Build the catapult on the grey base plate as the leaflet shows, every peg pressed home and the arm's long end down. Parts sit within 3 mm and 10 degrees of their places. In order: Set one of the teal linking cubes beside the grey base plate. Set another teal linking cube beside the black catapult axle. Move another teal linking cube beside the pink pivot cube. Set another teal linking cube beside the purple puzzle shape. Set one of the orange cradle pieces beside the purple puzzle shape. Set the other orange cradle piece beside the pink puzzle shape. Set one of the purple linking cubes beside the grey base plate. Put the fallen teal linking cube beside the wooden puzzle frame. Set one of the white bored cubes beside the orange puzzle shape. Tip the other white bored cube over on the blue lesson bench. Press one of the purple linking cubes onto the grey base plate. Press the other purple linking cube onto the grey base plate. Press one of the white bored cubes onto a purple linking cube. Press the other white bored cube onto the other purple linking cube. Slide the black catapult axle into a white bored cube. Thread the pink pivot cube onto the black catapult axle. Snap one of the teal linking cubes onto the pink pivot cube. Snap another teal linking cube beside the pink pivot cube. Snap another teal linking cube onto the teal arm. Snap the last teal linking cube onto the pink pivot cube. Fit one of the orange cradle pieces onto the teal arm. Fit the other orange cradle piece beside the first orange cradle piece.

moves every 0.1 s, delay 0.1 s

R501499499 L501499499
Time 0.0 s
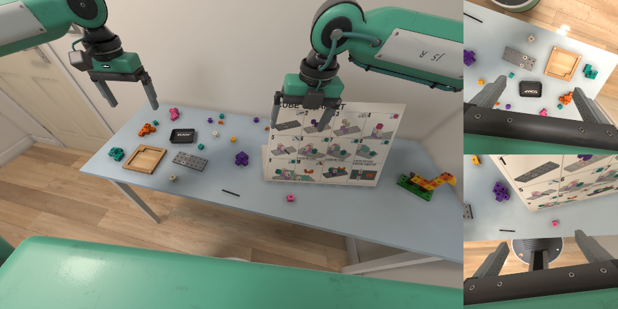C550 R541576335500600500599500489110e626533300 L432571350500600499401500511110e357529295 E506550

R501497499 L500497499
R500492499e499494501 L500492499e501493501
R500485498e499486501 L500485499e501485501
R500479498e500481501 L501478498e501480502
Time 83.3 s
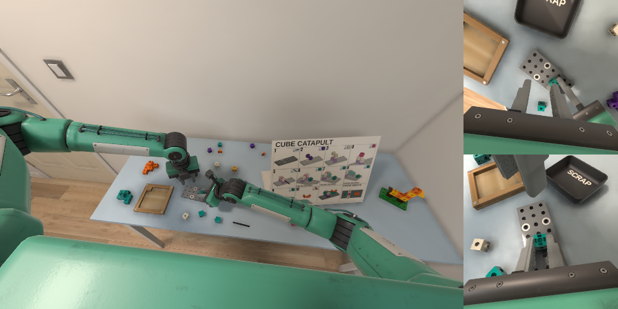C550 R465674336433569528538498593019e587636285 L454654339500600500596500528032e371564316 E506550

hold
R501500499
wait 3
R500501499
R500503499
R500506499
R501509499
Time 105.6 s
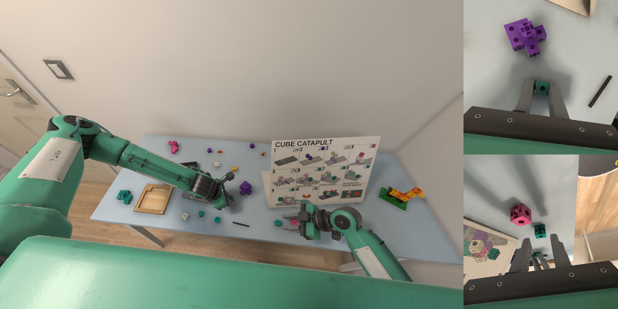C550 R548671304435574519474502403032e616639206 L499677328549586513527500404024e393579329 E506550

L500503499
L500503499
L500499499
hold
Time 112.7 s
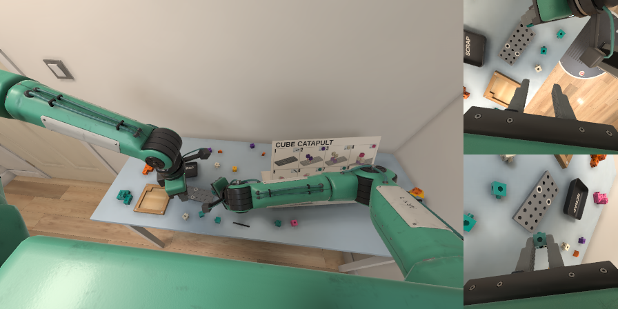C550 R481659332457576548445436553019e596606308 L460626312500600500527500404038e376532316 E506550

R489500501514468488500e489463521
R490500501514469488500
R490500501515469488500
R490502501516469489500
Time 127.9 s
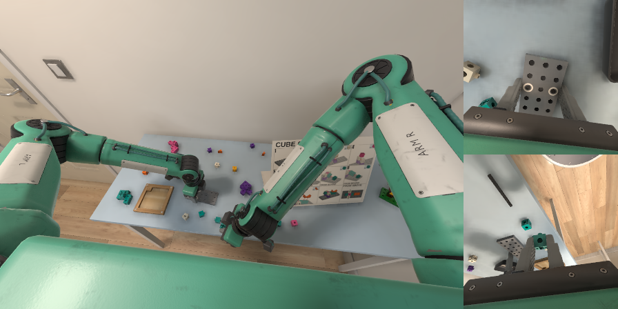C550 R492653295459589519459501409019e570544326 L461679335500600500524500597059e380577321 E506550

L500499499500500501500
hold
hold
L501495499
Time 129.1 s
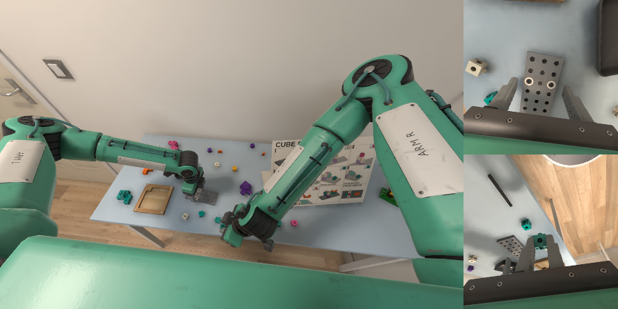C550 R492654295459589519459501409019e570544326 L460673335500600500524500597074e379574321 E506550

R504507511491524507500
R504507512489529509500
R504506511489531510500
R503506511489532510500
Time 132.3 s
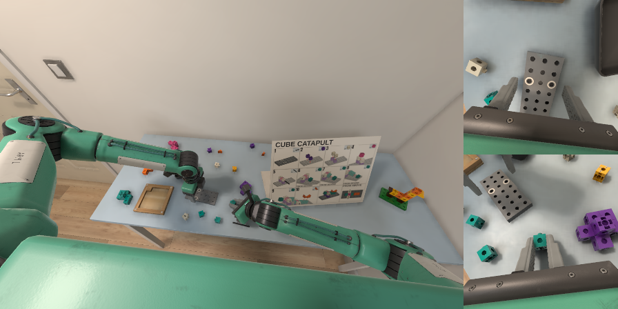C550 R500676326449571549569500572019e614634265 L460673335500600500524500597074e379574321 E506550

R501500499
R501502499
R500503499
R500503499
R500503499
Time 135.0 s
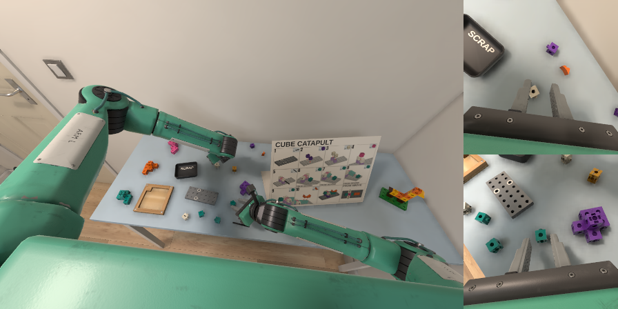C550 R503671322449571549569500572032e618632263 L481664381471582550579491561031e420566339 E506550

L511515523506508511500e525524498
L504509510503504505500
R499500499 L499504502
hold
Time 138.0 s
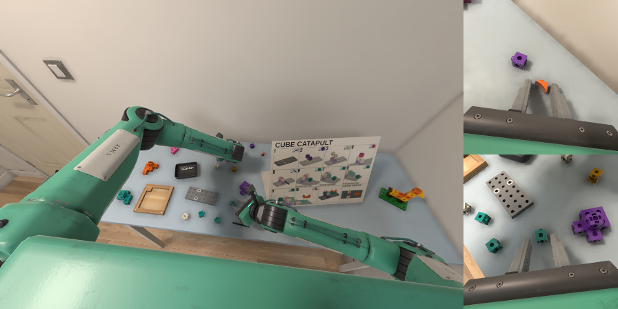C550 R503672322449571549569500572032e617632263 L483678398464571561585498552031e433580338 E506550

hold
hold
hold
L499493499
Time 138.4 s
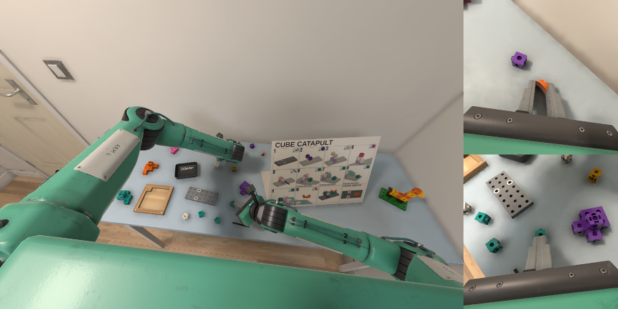C550 R503671322449571549569500572000e618632263 L483678398464571561585499552018e434580338 E506550

L499482499
L496474493498498494500
L490472479495495484500
L485475468492493476500e441478495
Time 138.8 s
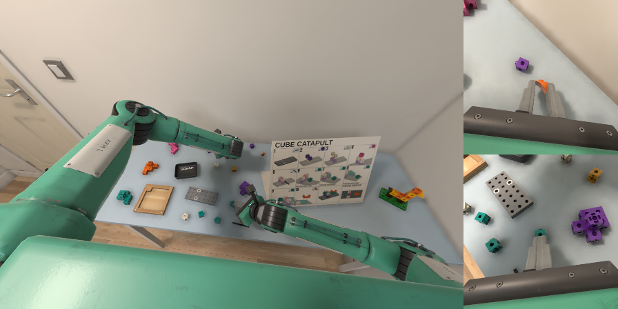C550 R503672322449571549569500572000e617632263 L482670396468574559584494554018e429576339 E506550

L482481461490491471500
L481488457488490469500
L481492456486489469500
R496494500500499499500 L481496455484488469500
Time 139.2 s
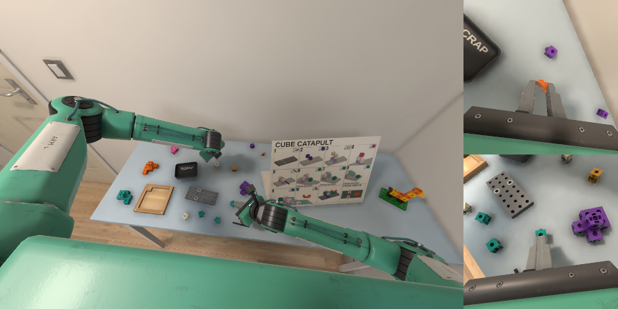C550 R503671322449571549569500572000e618632263 L474662379496590543568471568018e401569334 E506550

R490484502501497498500 L482498455483488470500e440506463
R478477506502492496500 L482500455481488472500e446505461
R464476510502487494500 L482502456480488473500e451505459
R453482514502483492500 L481505455479488473500
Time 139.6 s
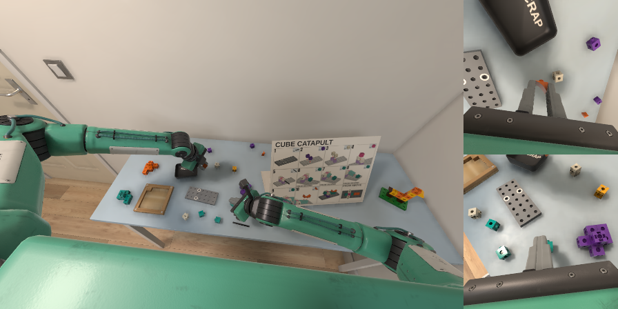C550 R498665324448572547565497576000e614631270 L467661363526594524543467584018e374571318 E506550

R447491515503481492500 L481507455477489474500
R447502515504481493500 L483509458477490476500
R450513514504481494500 L485513463479491479500
R461518511503484495500e464489528 L489516471484494484500
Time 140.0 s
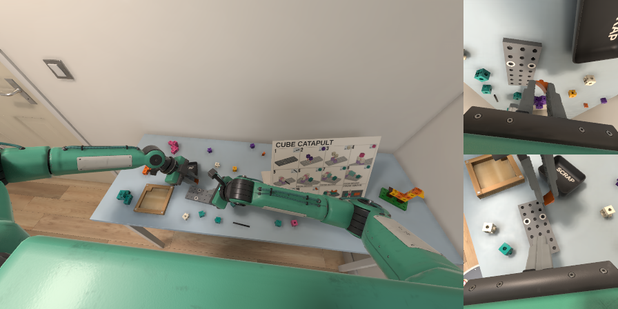C550 R473663332445577534538486592000e597626292 L459664343560580499516489598018e358575300 E506550

R475519507502490497500e476493516 L493517484491496491500
R488515503501495499500 L498513492495498496500
R497507500 L501506496
hold
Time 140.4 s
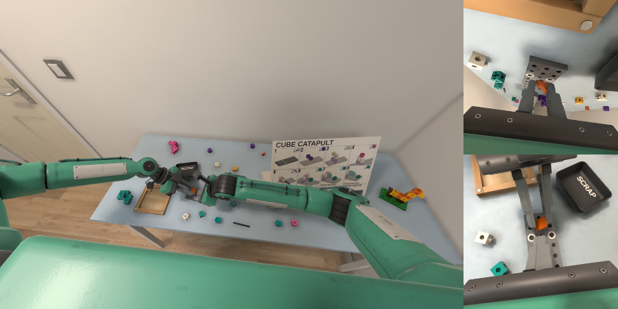C550 R463670335444578528524483596000e585624299 L456671336570571493510500600018e355581292 E506550

hold
hold
hold
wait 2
R502499499 L502499499
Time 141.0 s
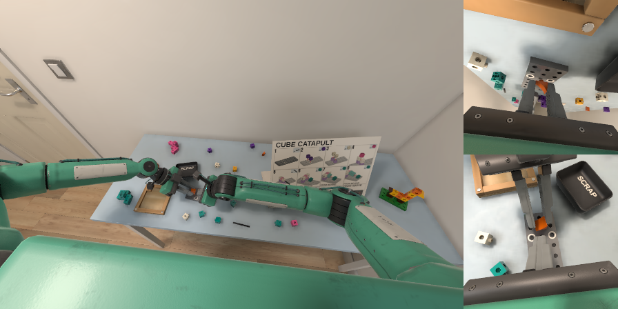C550 R463670335444578528524483595000e585624299 L456671336570571493510500600018e355582293 E506550

hold
hold
hold
L499501501
L498503502501499500500
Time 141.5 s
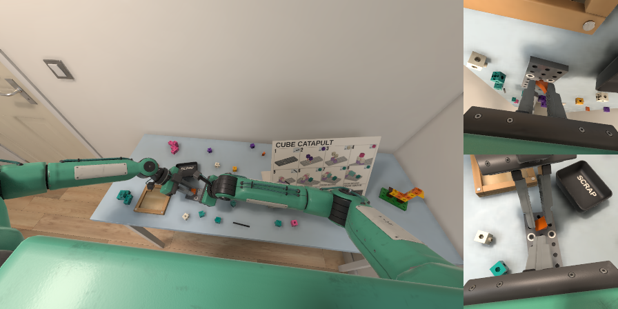C550 R464670335444578528524483595000e585624299 L456671336570571493510500600018e355582293 E506550

L499504500
L501504499500500500500
L501502499
L501500499
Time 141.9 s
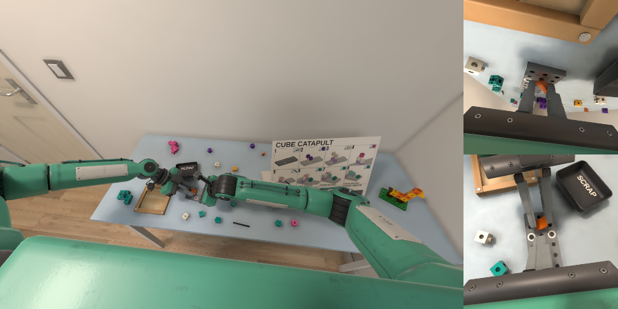C550 R464670335444578528524483595000e585624299 L456673337570571494509500600018e355583293 E506550

hold
hold
R501499499 L500499499
L500499498499499501500
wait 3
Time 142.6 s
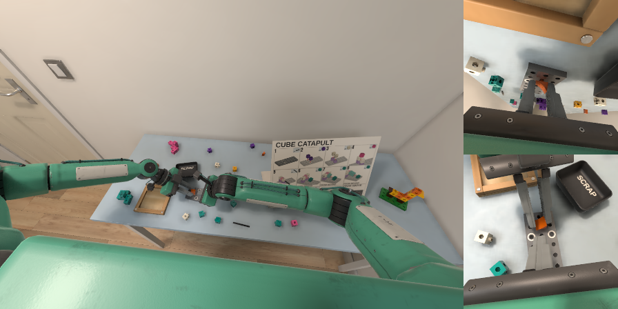C550 R464670335444578528524483595000e585624299 L455673337570572493508501600018e355583293 E506550

L500498500
L500498500500501500500
hold
hold
L500500499501500501500
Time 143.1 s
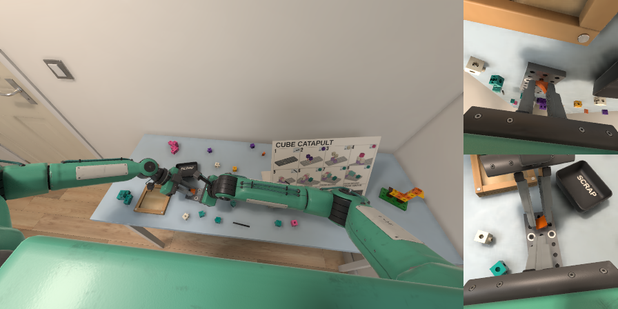C550 R464670335444578528524483595000e585624299 L455673337570572493509501600018e355583293 E506550

L501501498
L501501499500500501500
hold
L500500499
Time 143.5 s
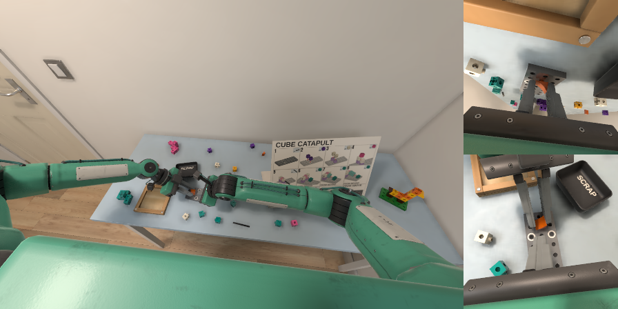C550 R464670335444578528524483595000e585624299 L455674337569572493509501600018e355583293 E506550

L499500499
L500500499
hold
L501501499
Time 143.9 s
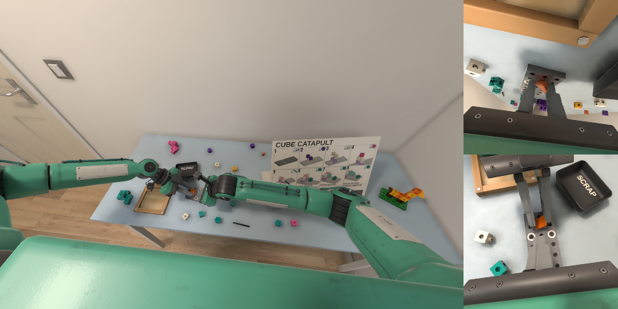C550 R464670335444578528524483595000e585624299 L455674337569572493509501600018e355583293 E506550

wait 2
L501501499501498502500
L501502499501497502500
L501503499
L501504499500499501500
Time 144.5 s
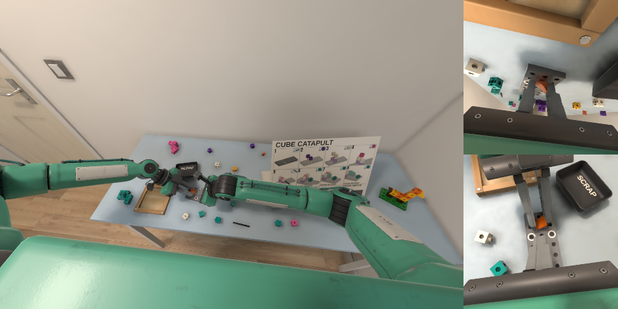C550 R464670335444578528524483595000e585624299 L455674337568573495508500600018e355582293 E506550

L501506499
L501507499
hold
hold
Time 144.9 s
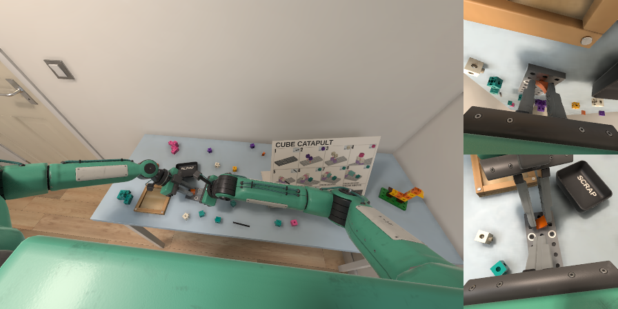C550 R464670335444578528524483595000e585624300 L455674338568573495506500600018e355582294 E506550

L501506498
L501505498
hold
hold
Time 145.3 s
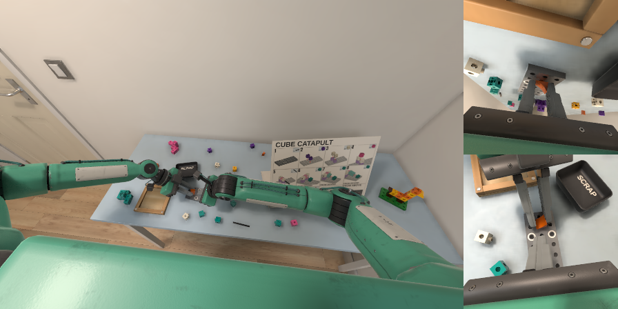C550 R464670335444578528524483595000e585624300 L455674337568573496506500600018e355582293 E506550

L501505498501500502500
hold
L501506498500500502500e504499507
L501507499
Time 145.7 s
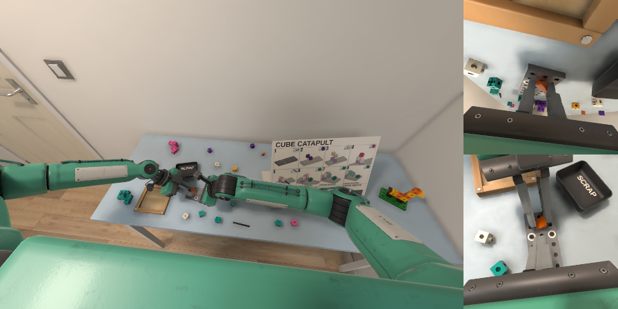C550 R464670335444578528524483595000e585624300 L455674337568574496506499600018e355582293 E506550

hold
hold
L501506498
L501505498
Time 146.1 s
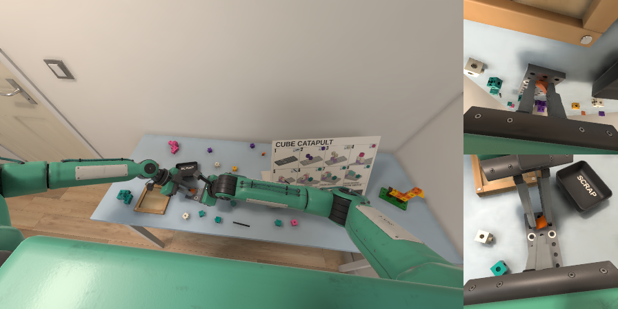C550 R464670335444578528524483595000e585624300 L455674338567574496506500600018e355581294 E506550

hold
hold
hold
L501505498501500502500
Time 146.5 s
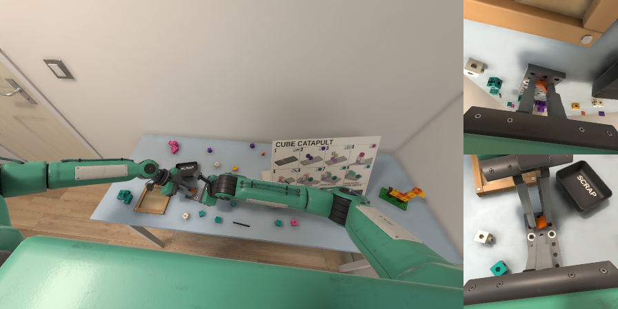C550 R464670335444578528524483595000e585624300 L455674337567574496506500600018e355581294 E506550

L501506498
L501507499
hold
hold
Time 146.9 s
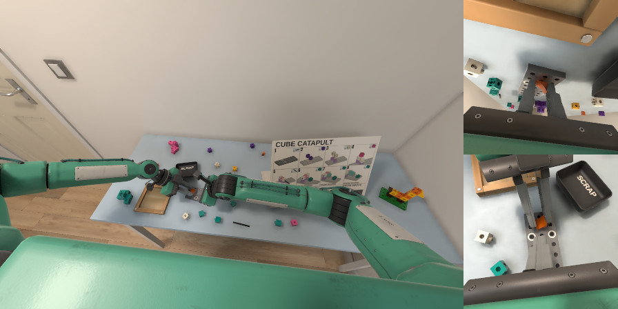C550 R464670335444578528524483595000e585624300 L455674338567574497506499600018e355581294 E506550

L501506498
L501505498
hold
hold
L501505498500500502500
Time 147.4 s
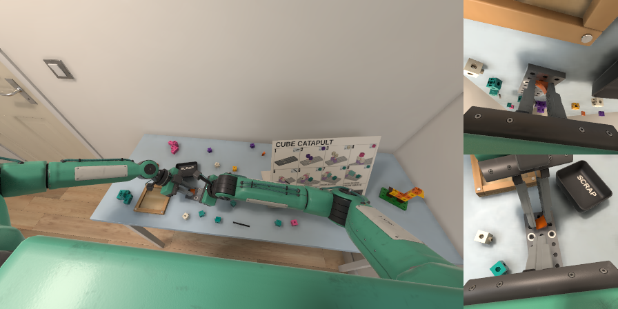C550 R464670335444578528524483595000e585624300 L455674337567574497506499600018e355580294 E506550

L501506498
L501507498500501502500
L501508498
hold
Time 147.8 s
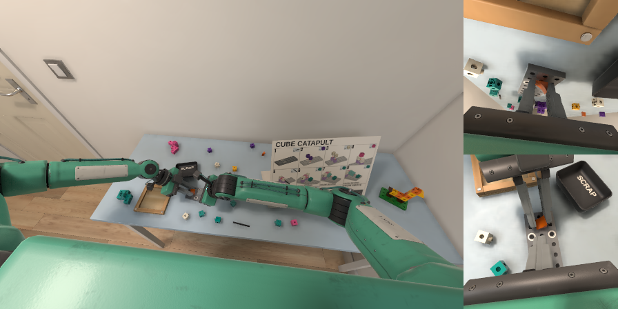C550 R464670335444578528524483595000e585624300 L455674338566575496507499600018e355580295 E506550

hold
L501507498
L501505498
hold
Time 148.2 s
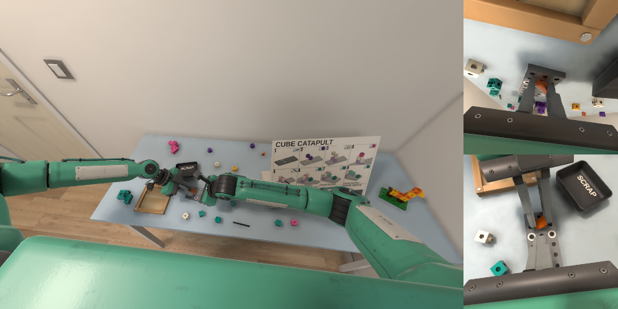C550 R464670335444578528524483595000e585624300 L455674337566575496507499600018e355580295 E506550

hold
L501506498
L501507498501500502500
L501508498
L501509498
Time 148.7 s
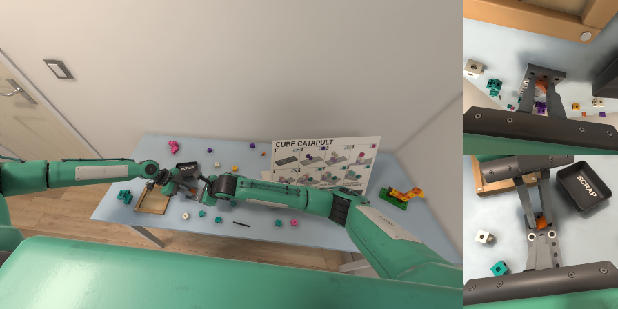C550 R464670335444578528524483595000e585624300 L455674338565576497507498600018e355580295 E506550

hold
hold
L501507498
L503503498
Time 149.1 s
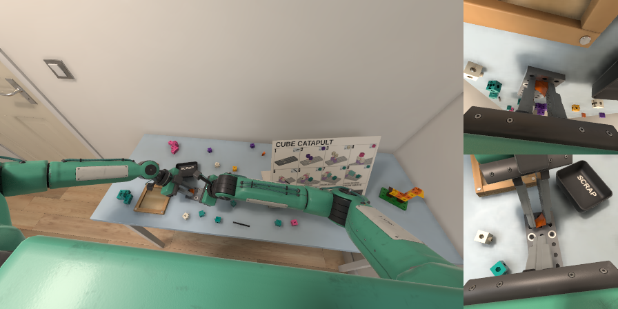C550 R464670335444578528524483595000e585624300 L455674337565576497507498600018e355580295 E506550

L503502498
L502502498
hold
hold
R501504502500499499500
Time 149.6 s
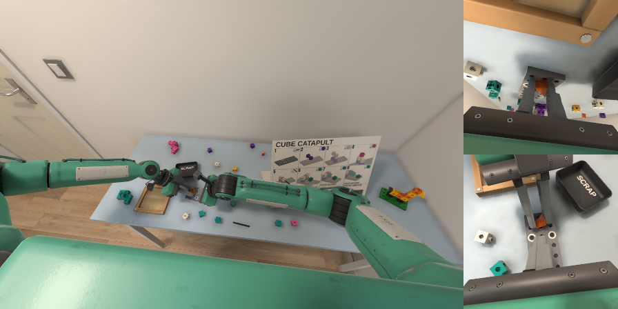C550 R464670335444578528524483595000e585624299 L455674337565576497507498600018e355580295 E506550

R501508504
R500508503
R500507500
hold
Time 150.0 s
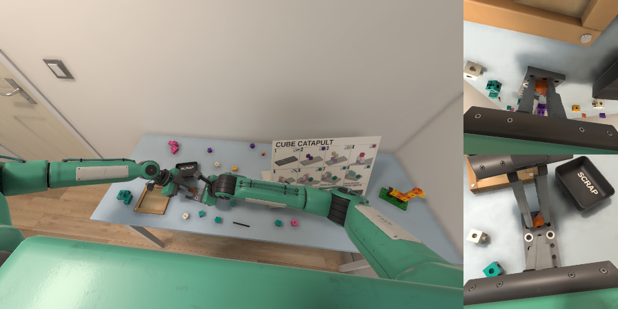C550 R464673336445579528523483596000e584624300 L455674337565576497507498600018e355580295 E506550

hold
hold
R501501499
R501503499
R501504500
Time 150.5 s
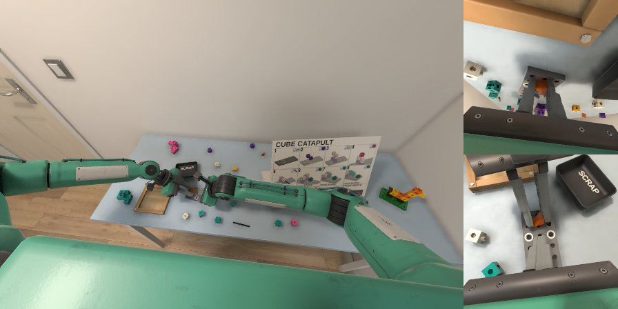C550 R464674336445579528523482596000e584624299 L455674337565576497507498600018e355580295 E506550

R501504500
R501504499
R501499499 L501499499500500500500
hold
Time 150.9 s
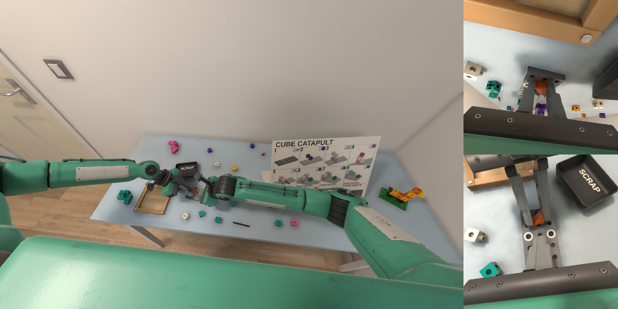C550 R464675336445578528523482596000e584625299 L455675337565576497507498600018e355580295 E506550

hold
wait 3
R500500499
R500501499
R501502499 L501498499
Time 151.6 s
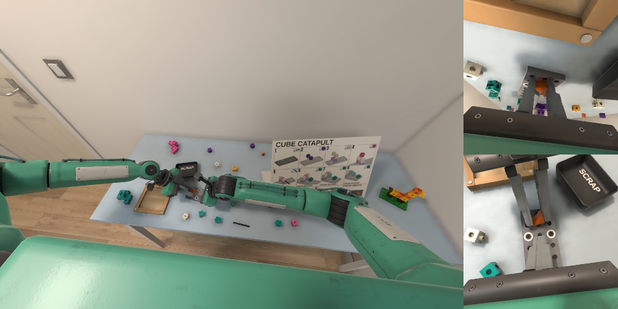C550 R464675336445579528523482596000e584625299 L455674337565576497507498600018e355580295 E506550

hold
L500497499
L500497499
L501496500
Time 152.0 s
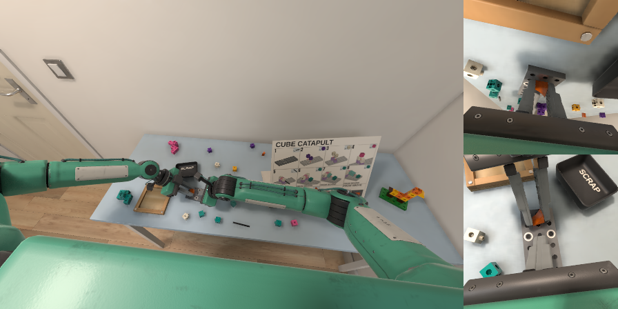C550 R464675336445578528523482596000e584625299 L455674337565576497507498600018e355580295 E506550

L501496500
L501496499
L501495499
R501501499 L501495499
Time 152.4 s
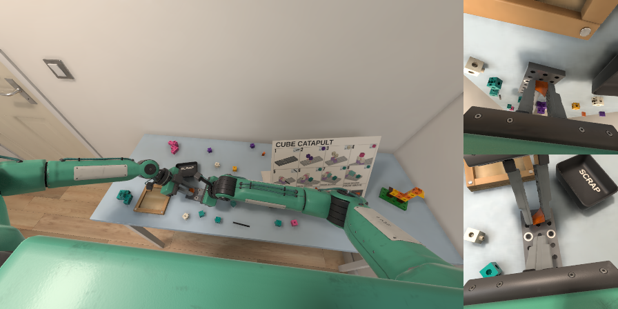C550 R464675336445578528523482596000e584625299 L455672337565576497507498600018e355579294 E506550

R501499499 L500495499
R501495499 L500496499
R501492499
R501494499
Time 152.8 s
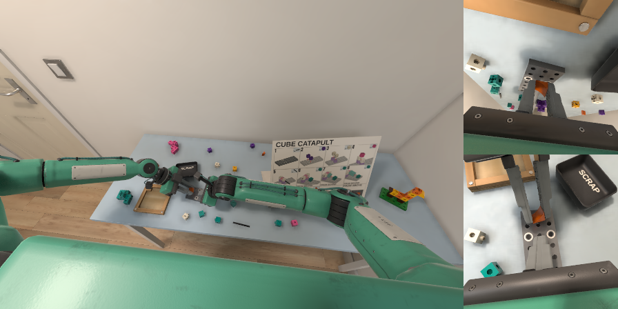C550 R464674336445579528523483596000e584625299 L455671337565576497507498600018e354579294 E506550

L501499499
hold
hold
R501488499
R505477501500500499500
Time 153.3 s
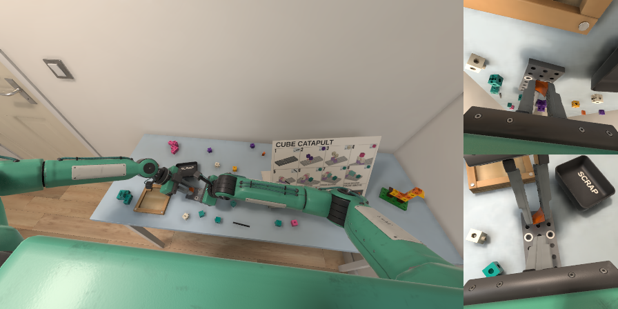C550 R464673336445579528523483596000e584624299 L455671337565576497507498600018e354579294 E506550

R516472507497500494500
R528470512494500489500 L502497499501500500500
R536467516492500484500 L506488498505502501500
R540465517490500480500 L511479497509505503500
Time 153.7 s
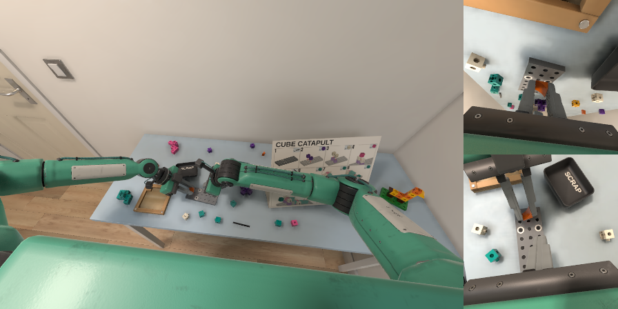C550 R472660340454586523522485597000e587616305 L456670337565576498507497600018e354578294 E506550

R539466516490500479500 L519479495516509506500e505485512
R537468514490500480500 L527483493522513508500e509487518
R535469514491500482500 L531487492525515509500e511503515
R534469514492499484500 L533491492526516510500e512522510
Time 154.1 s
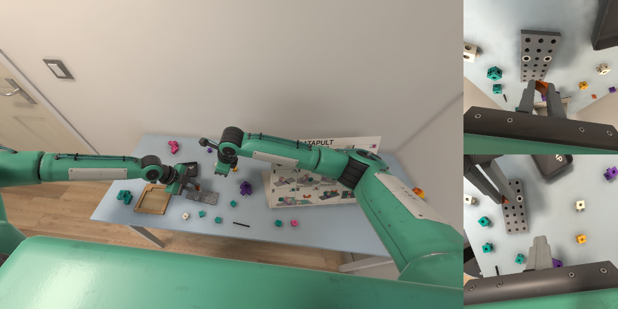C550 R489646347482598510519494598000e588598315 L465662335558581509524472593018e356573297 E506550

R530472512493500486500 L533493492526516511500e516528512
R523477509495500490500 L535495493528517513500e524527520
R516484507497500495500 L537497493528518515500e533525528
R509492503499500498500 L538498492528518517500e541524532
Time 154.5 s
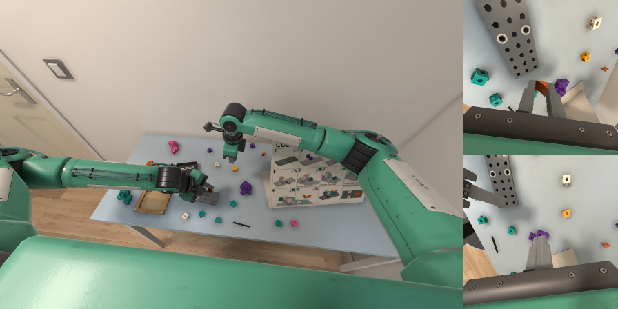C550 R500635353499600501518499598000e587586320 L479660331548583528552447566018e363583304 E506550

L538499492527518518500
L538502492526517519500
R500500499 L537504491525517521500
L537505491524517523500
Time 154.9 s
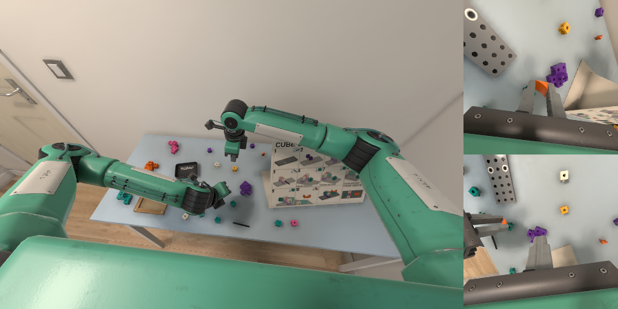C550 R501634353500600500518500598000e587585320 L496661328537579550580446525018e384594318 E506550

L537507491523516524500
L537510491522515525500e579509522
L534512491520514524500e576507514
L530514492517512522500e566507506
